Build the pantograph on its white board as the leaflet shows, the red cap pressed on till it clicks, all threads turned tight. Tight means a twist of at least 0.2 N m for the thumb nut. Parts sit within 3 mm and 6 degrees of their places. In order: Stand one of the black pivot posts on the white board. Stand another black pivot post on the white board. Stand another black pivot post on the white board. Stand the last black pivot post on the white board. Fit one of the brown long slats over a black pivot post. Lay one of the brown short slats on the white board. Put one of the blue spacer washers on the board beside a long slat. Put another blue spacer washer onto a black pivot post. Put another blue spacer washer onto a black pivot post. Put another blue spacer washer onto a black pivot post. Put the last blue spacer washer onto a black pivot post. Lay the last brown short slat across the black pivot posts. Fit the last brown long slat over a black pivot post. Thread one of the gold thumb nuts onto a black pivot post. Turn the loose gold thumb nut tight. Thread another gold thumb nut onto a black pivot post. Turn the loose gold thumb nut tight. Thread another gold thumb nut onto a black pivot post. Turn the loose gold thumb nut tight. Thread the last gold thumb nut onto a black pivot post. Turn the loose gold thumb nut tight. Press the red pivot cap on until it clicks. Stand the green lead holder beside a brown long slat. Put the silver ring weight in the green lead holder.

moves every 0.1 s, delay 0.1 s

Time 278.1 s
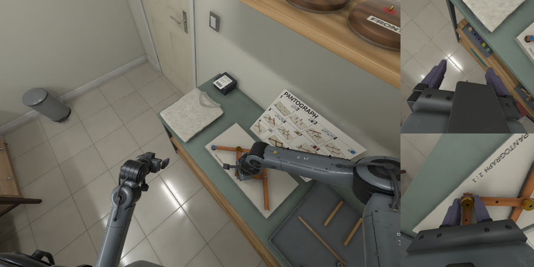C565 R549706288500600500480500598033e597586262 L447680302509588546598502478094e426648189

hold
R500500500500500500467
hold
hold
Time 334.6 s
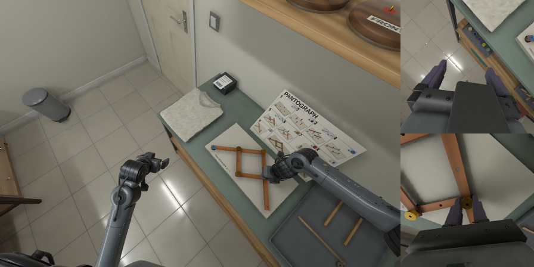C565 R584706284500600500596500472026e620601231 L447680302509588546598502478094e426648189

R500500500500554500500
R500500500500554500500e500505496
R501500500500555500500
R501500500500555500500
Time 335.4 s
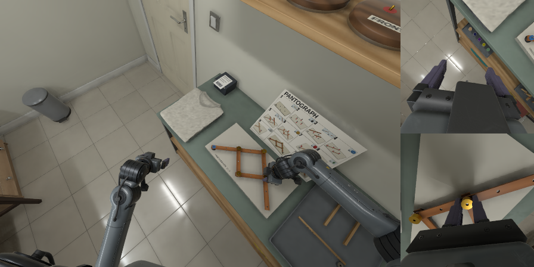C565 R584706285500600501463500407026e619608226 L447679302509588546598502478094e426648189

R500500500499555500500
R500500499500554499500e498505497
R500500499500554500500
R501500499500555500500
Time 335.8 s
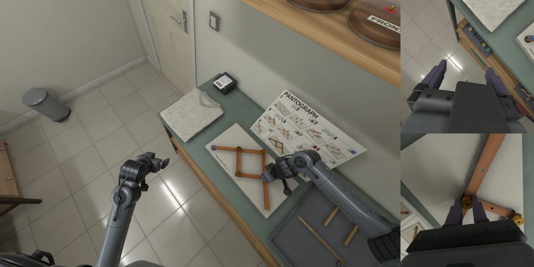C565 R584706285500600501406501465026e618611225 L447679302509588546598502478094e426648189

R500500499499555500500
R500500499500554500500
R500500499500554500500
R500500499500551501510
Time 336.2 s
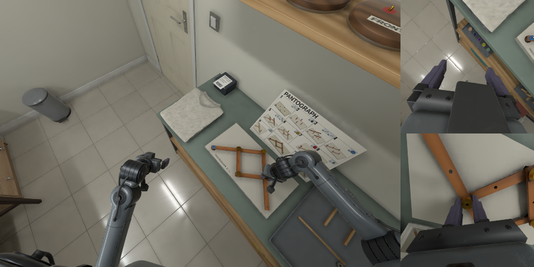C565 R584706284500600501411500546026e616615222 L447680302509588546598502478094e426648189

R500500500500532501507
hold
hold
hold
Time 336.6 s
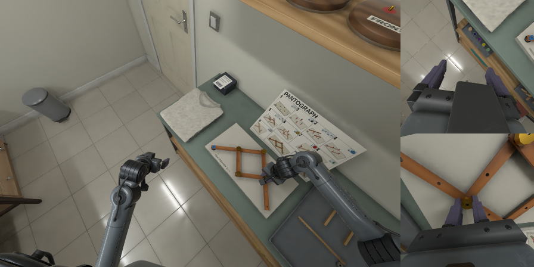C565 R584706284500600500436499577031e615617221 L447680302509588546598502478094e426648189

hold
R500500500500496500500
R500500500500477500500
R500499500500457500500e504491506
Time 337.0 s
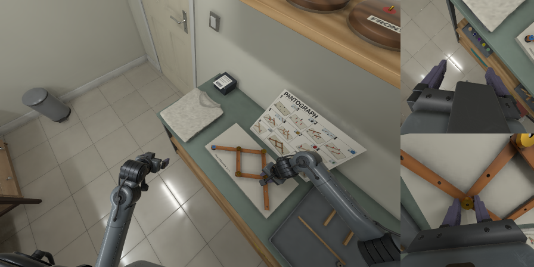C565 R584706284500600500430500571033e615617221 L447680302509588546598502478094e426648189

R500499500500447499500
R501500500500446499500
R500500499500446500500
R500500500500445500500
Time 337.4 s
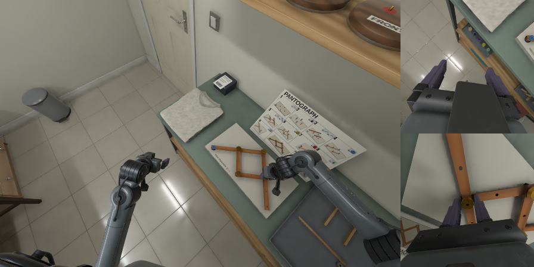C565 R584706284500600500400500501033e617614223 L447680302509588546598502478094e426648189

R500500501500445500500
R500500500499445500500
R500500500500446500500e504489506
R500500500500446500500
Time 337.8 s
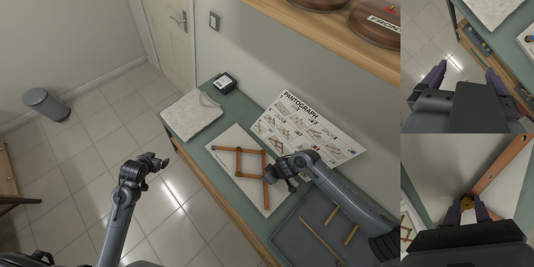C565 R584706284500600500433500426033e618610225 L447680302509588546598502478094e426648189

R500500500500445500500
R500500500500445500500
R500500500500446500500
R500500500500446500500
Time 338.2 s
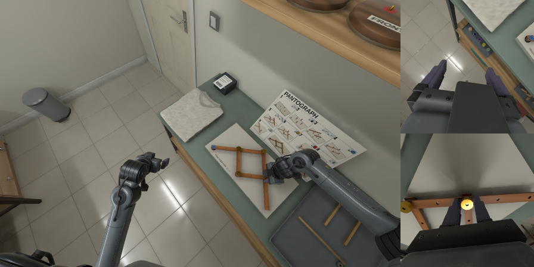C565 R584706284500600500510500401033e619606228 L447680302509588546598502478094e426648189

R500500500500446500500
R500499500500445500500
R500500500500445500500e502489506
R500500500500446500500
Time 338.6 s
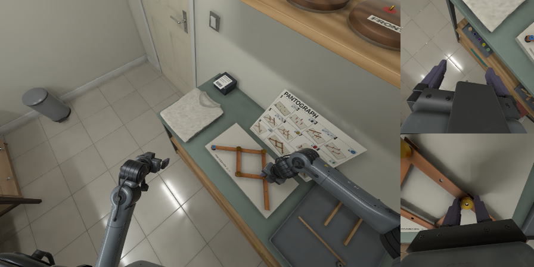C565 R584706284500600500581500441033e620603230 L447680302509588546598502478094e426648189

R500500500500446500500
R499500500500445500500
R499500500500445500500
R500499500500446500500
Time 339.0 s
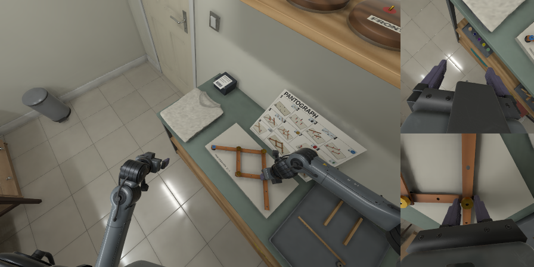C565 R584706284500600500598500520033e620599232 L447680302509588546598502478094e426648189

R501500500500446500500
R500500500500445501500e500489507
R500500500500445500500
R500500501500450500500
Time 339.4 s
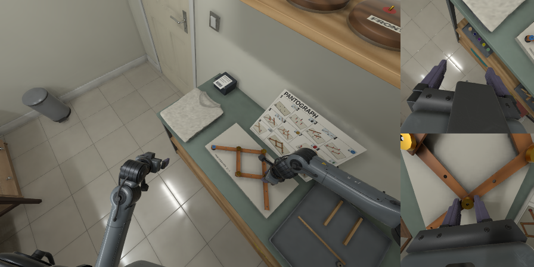C565 R584706284500600500551500586033e620595235 L447680302509588546598502478094e426648189

R500500500500469500500
hold
hold
R500500500500500500467
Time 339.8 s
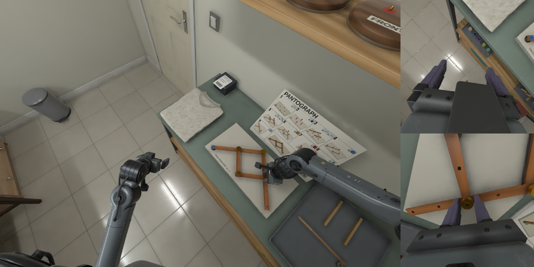C565 R584706284500600500515500599033e620593237 L447680302509588546598502478094e426648189

hold
hold
hold
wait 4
R500500500500521500500
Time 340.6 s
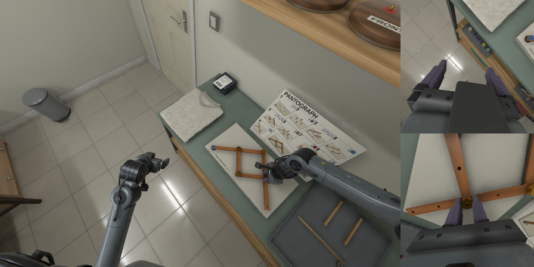C565 R584706284500600500515500599026e620593237 L447680302509588546598502478094e426648189

R500500500500543500500
R500500500500550500500
R500500500500550500500
R500500500500551501500
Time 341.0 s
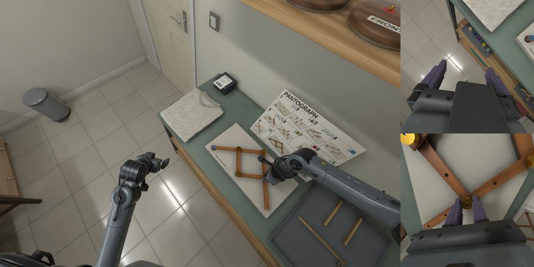C565 R584706284500600500561500579026e620596235 L447680302509588546598502478094e426648189

R500500500500551500500e501505495
R500500500500550500500
R500500500500550500500
R500500500500551500500
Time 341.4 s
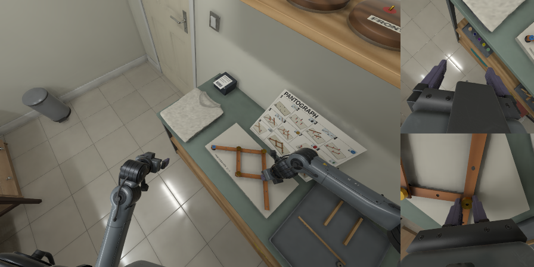C565 R584706284500600500599500514026e620599233 L447680302509588546598502478094e426648189

R500500500500551500500
R500500500500550500500
R500500500500550500500
R500500500500550500500
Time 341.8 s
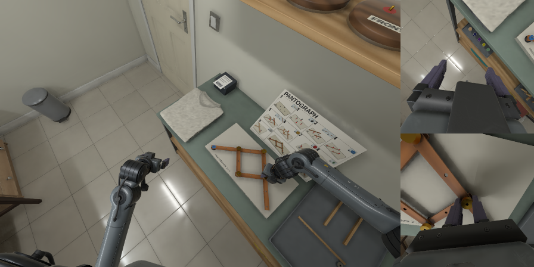C565 R584706284500600500580500441026e620603230 L447680302509588546598502478094e426648189

R501500500500550500500
R501500500500551500500e499505497
R501500500500551500500
R501500500500550500500
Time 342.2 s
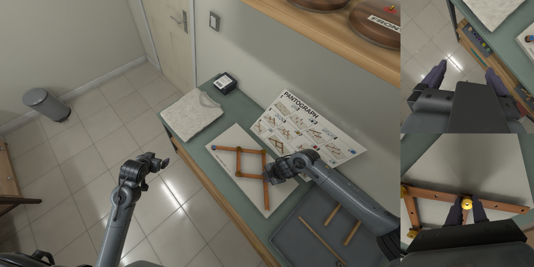C565 R584706284500600500516500401026e620606228 L447680302509588546598502478094e426648189

R501500500500550500500
R501500500500550500500
R501500499500551500500
R501500499500551500500
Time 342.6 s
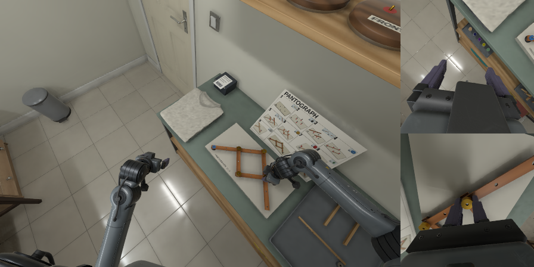C565 R584706285500600500443500418026e619609226 L447679302509588546598502478094e426648189

R500500500500550500500
R499500501500550500500e497505498
R500500501500549500500
R500500501500541500500
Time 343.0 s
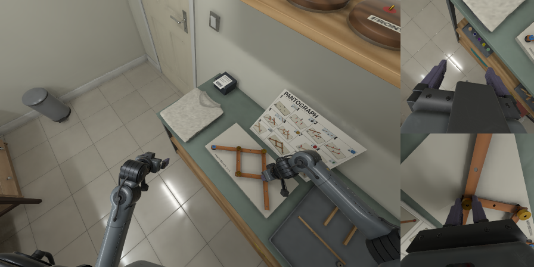C565 R584706284500600500402500481024e617612224 L447680302509588546598502478094e426648189

R500500501500531500500
R500500501500518500500
hold
R501500501
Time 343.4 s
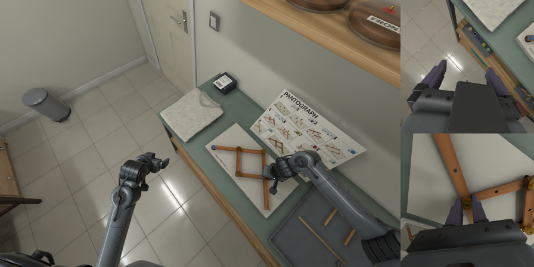C565 R584706284500600500403500526025e616615223 L447680302509588546598502478094e426648189

hold
R501500501500501500510
hold
hold
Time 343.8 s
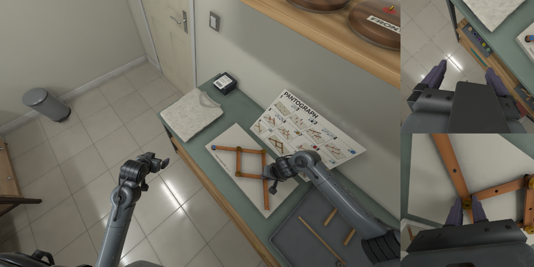C565 R584706284500600500404500527024e616615223 L447680302509588546598502478094e426648189

hold
hold
hold
R500490500e505492502
R501480498500499500500e511483502
